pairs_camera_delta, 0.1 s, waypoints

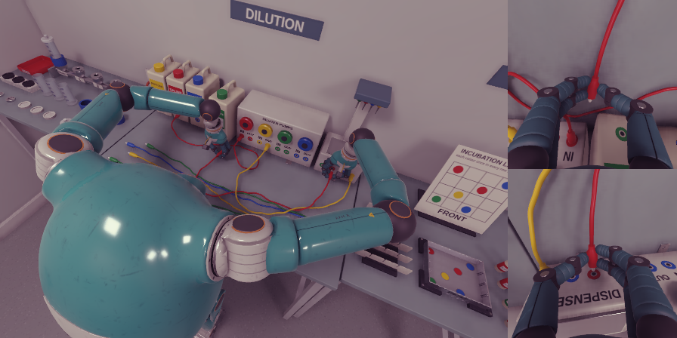R 304 22 962, -13 48 87, -90 -42 10, 9, tips 0 -13 144, 12 12 146, -12 12 146. L -143 -68 1028, 2 56 83, -89 -36 27, 9, tips 0 15 144, 12 -10 146, -12 -13 145. Base. Camera 784, 8 -64 -76

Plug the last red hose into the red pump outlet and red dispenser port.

R: position x=+0 y=+1 z=+0 rotation rx=-0.1 ry=+0.1 rz=+0.2 grip=-9 thumb thumb_x=+0 thumb_y=+30 thumb_z=-18 index index_x=+0 index_y=-24 index_z=-12 middle middle_x=+0 middle_y=-25 middle_z=-13 | L: position x=-1 y=-10 z=-17 rotation rx=-0.1 ry=-0.3 rz=-0.2 grip=-9 thumb thumb_x=+0 thumb_y=-28 thumb_z=-16 index index_x=+0 index_y=+25 index_z=-13 middle middle_x=+0 middle_y=+23 middle_z=-11 | base forward=+1 left=+0 turn_left=+0.1
